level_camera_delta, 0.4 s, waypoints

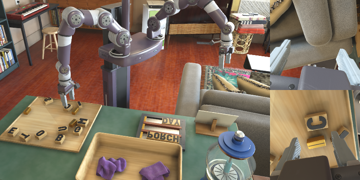R -371 814 1135, 1 100 0, 34 0 94, 64. L 583 637 1327, 12 99 -10, -64 0 -77, 94. Base. Camera 895, 2 54 84, 100 -3 0

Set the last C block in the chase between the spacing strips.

R486514515501500501500 L500500500 B500500500
